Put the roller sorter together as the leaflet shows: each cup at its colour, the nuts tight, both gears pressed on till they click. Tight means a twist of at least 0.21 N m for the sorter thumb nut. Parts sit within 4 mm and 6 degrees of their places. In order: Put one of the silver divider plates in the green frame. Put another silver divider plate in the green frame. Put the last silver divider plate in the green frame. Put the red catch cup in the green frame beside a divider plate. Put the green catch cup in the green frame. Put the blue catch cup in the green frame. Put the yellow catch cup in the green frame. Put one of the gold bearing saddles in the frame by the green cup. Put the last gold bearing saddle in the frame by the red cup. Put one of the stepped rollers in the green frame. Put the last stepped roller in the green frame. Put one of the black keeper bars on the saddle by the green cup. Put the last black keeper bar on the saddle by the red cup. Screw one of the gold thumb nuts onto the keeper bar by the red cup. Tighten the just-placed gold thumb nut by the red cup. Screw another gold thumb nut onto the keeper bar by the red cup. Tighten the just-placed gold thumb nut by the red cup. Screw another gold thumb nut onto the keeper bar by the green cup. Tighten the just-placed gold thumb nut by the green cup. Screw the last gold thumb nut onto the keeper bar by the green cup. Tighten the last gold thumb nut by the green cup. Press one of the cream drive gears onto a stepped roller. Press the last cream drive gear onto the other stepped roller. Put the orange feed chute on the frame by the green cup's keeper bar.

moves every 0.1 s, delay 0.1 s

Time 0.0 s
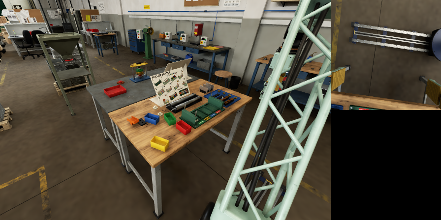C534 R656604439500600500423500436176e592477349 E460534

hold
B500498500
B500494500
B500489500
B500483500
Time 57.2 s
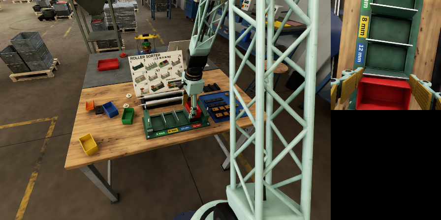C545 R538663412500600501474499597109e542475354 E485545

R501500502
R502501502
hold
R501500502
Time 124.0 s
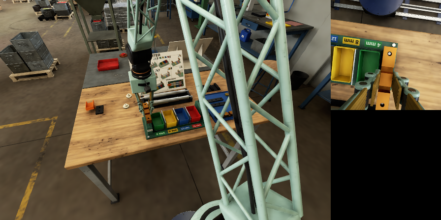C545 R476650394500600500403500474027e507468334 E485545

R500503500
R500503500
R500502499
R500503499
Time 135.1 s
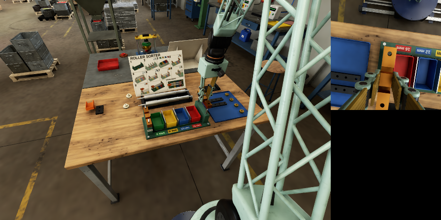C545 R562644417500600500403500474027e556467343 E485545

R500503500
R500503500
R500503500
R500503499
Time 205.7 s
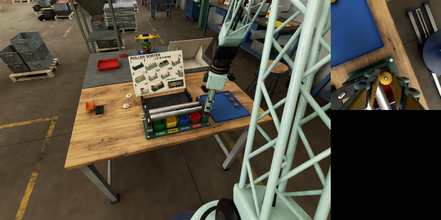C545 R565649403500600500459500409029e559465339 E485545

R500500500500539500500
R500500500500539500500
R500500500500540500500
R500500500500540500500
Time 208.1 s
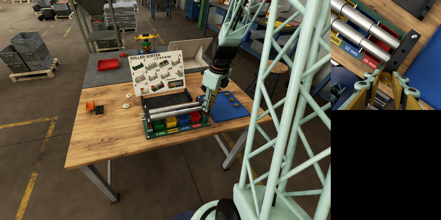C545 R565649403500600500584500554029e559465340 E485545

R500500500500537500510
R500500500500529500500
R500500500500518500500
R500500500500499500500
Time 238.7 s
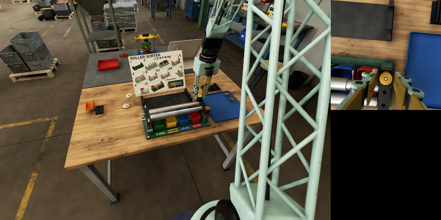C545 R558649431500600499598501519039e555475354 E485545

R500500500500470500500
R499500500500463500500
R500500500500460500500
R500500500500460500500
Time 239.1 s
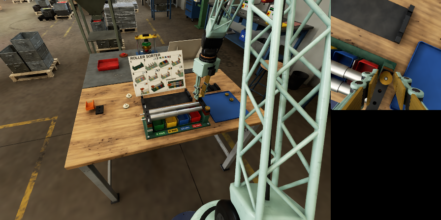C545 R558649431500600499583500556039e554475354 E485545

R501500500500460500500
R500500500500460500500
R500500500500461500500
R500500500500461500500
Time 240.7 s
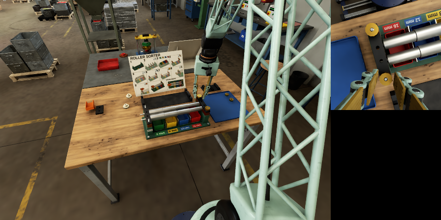C545 R558649431500600500400500499039e554475354 E485545

R500500500500460500500
R500500500500460500500
R500500500500461500500
R500500500500461500500
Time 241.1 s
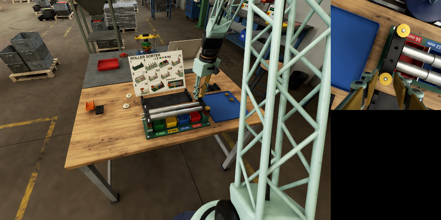C545 R558649431500600500419500441039e555475354 E485545

R500500500500460500500
R500500500500460500500
R500500500500461500500
R500500500500461500500
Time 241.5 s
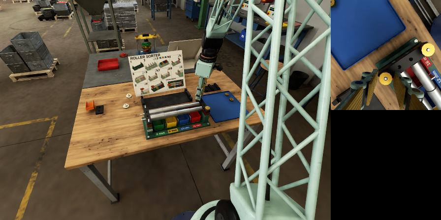C545 R558649431500600500468500405039e555475354 E485545

R500500500500460500500
R500500500500460500500
R500500500500461500500
R500500500500461500500
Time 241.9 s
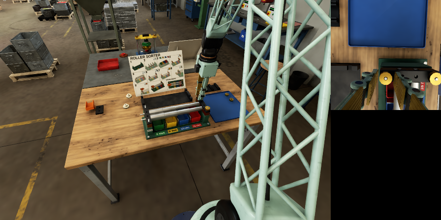C545 R558649431500600500529500404039e555475354 E485545

R500500500500460500500
R500500500500460500500
R500500499500461500500
R500500499500462500481
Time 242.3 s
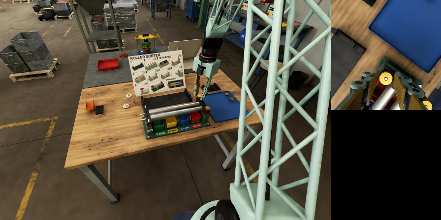C545 R558649431500600500579500439039e554475354 E485545

R500500500500471500500
R500500500500482500500
R500500500500491500500
hold
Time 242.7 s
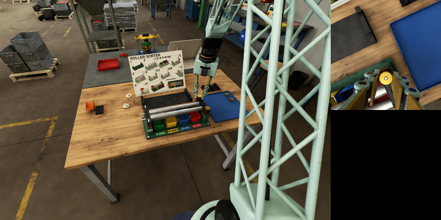C545 R558649431500600500596500473029e554475354 E485545

hold
hold
hold
R500500500500510500500
R500500500500521500500
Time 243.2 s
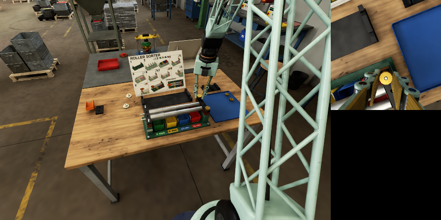C545 R558649431500600500596500472028e554475354 E485545

R500500500500530500500
R500500500500537500500
R500500500500539500500
R501500500500540500500
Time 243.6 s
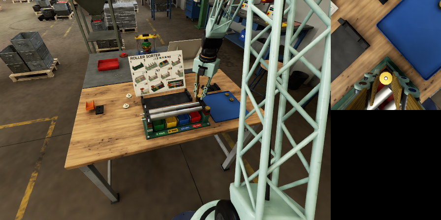C545 R558649431500600500571500429028e554475354 E485545

R501500500500540500500
R501500500500539500500
R501500500500539500500
R501500500500540500500
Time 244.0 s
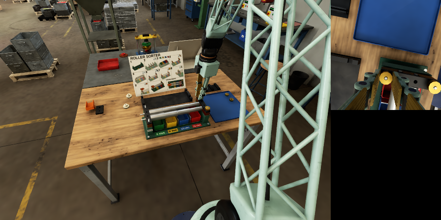C545 R558649431500600500517500402028e555475354 E485545

R501500499500540500500
R501500499500540500500
R501500499500539500500
R501500499500539499500
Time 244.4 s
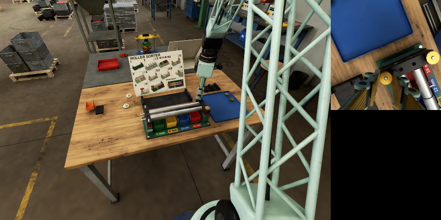C545 R558649431499600500457500410029e555475354 E485545

R501500499500540499500
R501500499500540500500
R501500499500539500500
R500500499499539500500
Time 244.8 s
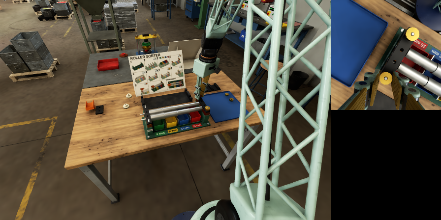C545 R558649431500600501417500445029e554475354 E485545

R500500499499540500500
R500500499500540500500
R500500499500539500500
R500500499500539500500
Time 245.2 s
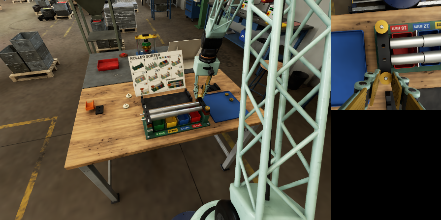C545 R558649431501600501401500511028e554475354 E485545

R500500499500540501500
R500500499500540501500
R500500499500539500500
R500500499500539500500
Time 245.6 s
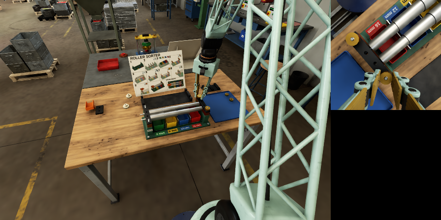C545 R558649431500600501420500560028e554475354 E485545

R500500499500540501500
R500500499500540501500
R499500499500539500500
R499500499500539500500
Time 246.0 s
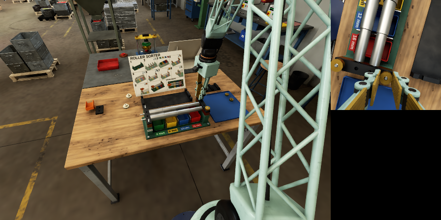C545 R558649431500600500470500595028e554475354 E485545

R499500499500539501500
R500500499500540501500
R499500500500540500500
R499500500500540500500
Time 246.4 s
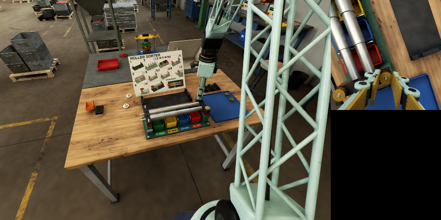C545 R558649431500600500530500595028e554475354 E485545

R499500500500539501500
R500500500500539501500
R500500500500539500500
R499500500500538500511
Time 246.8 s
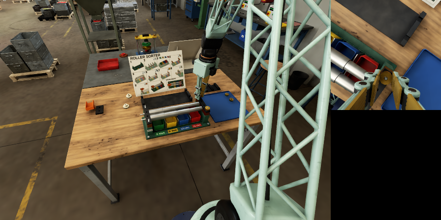C545 R558649431500600500580500560028e554475354 E485545

R499500500500529500500
R500500500500517500500
R500500500500499500500
R500499500500483500500
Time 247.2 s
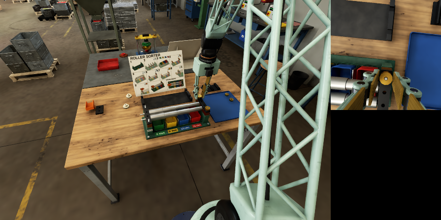C545 R558649431500600500598500520040e554475354 E485545

R500500500500471500500
R500500500500463500500
R500500500500461500500
R500500500500462500500
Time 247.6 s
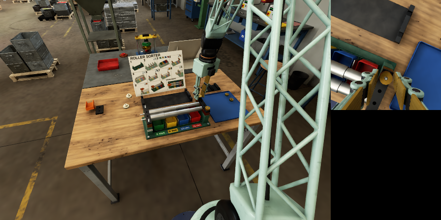C545 R558649431500600500582500557040e554475354 E485545

R500500500500462500500
R500500500500461500500
R500500500500461500500
R500500500500461500500
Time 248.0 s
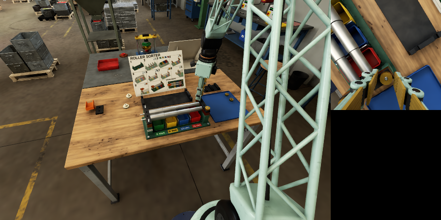C545 R558649431501600500529500596040e554475354 E485545

R500500500500462500500
R500500500500462500500
R500500500500462500500
R500500500500462500500
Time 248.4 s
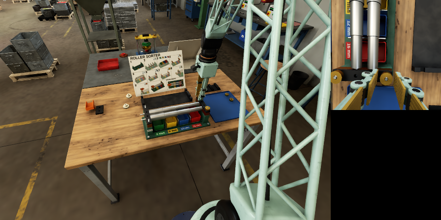C545 R558649431500600500470500595040e554475354 E485545

R500500500500462500500
R500500501500462500500
R500500501500462500500
R500500500500462500500
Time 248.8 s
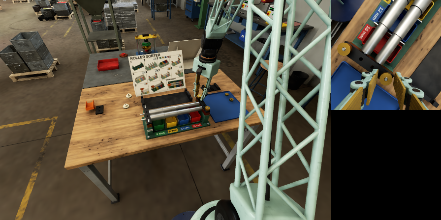C545 R558649431500600501422500562040e554475354 E485545

R500500500500461500500
R500500500500461500500
R500500500500462500500
R500500500500462499500
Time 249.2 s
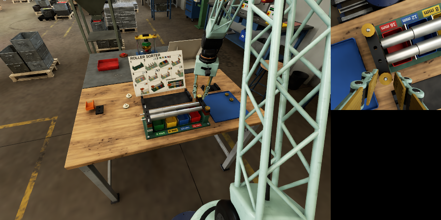C545 R558649431500600501401500514040e555475354 E485545

R500500500500461499500
R500500500500462500500
R501500500500462500500
R500500500500462500500
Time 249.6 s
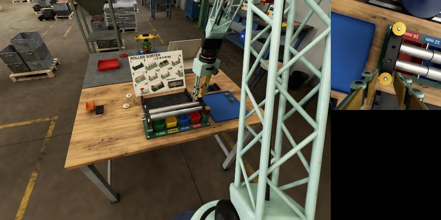C545 R558649431500600501414500449040e554475354 E485545

R500500500500462500500
R500500500500463500460
R500500500500471500500
R500500500500482500500
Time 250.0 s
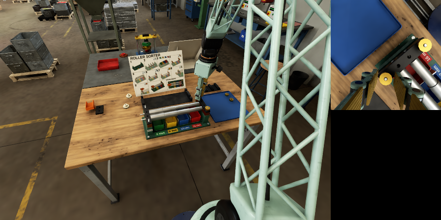C545 R558649431500600500455500411040e555475354 E485545

R500500500500492500500
hold
hold
R500500500500500500500
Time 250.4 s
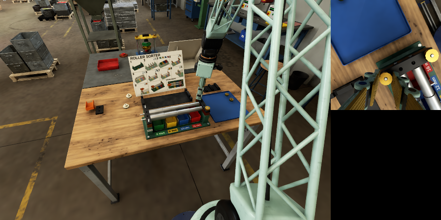C545 R558649431500600501466500406029e555475354 E485545

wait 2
R500500500500510500500
R500500500500521500500
R500500500500528500500
R500500500500533500500
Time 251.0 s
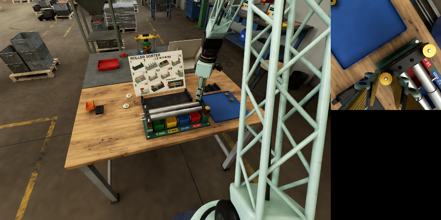C545 R558649431500600501451500413028e555475354 E485545

R500500500500536500500
R500500500500536500500
R500500500500536500500
R500500500500536500500
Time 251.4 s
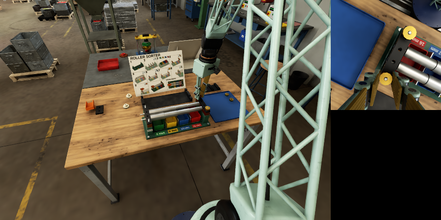C545 R558649431500600501410500456028e554475354 E485545

R500500500500535500500
R500500500500534500500
R500500500500525500500
R500500500500516500500
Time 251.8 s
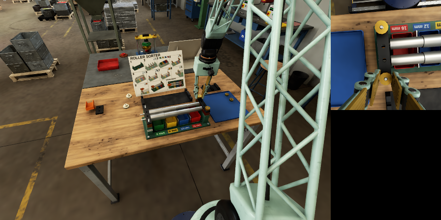C545 R558649431500600500400500502028e554475354 E485545

R500500500500512500500
R500500500500512500500
R500500500500512500500
R500500500500512500500
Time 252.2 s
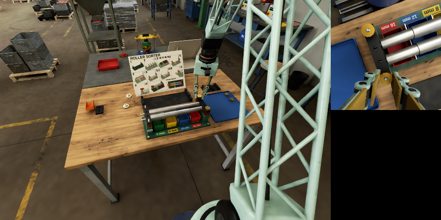C545 R558649431501600500404500527028e554475354 E485545

R500500500500513500500
R500500500500514500500
R500500500500511500500
R500500500500508500500
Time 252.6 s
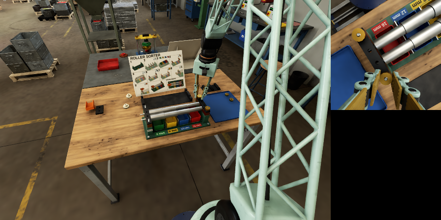C545 R558649431501600500411500545028e554475354 E485545

R500500499500507500500
R500500499500506500500
R500500500500498500500
hold
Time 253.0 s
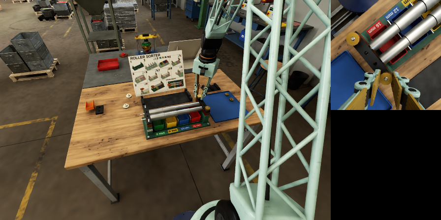C545 R558649431501600500415500553028e554475354 E485545

hold
hold
hold
R500500500500510500500
R500500500500521500500
